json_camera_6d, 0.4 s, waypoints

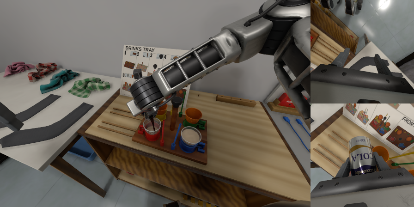R -41 10 452, -11 16 98, 85 -50 17, 64. L -360 54 244, 0 75 66, -98 15 -16, 75. Base. Head -13 41. Camera 445, 0 -75 -66
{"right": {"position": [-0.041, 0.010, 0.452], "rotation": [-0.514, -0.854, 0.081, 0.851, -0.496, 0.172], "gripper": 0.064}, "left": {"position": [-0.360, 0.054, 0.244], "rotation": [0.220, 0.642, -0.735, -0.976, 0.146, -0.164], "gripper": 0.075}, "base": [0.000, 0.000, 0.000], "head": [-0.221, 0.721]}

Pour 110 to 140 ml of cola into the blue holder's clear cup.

{"right": {"position": [-0.041, 0.010, 0.450], "rotation": [-0.503, -0.863, 0.045, 0.856, -0.491, 0.165], "gripper": 0.058}, "left": {"position": [-0.360, 0.055, 0.244], "rotation": [0.220, 0.642, -0.734, -0.976, 0.146, -0.164], "gripper": 0.075}, "base": [0.000, 0.000, 0.000], "head": [-0.221, 0.720]}
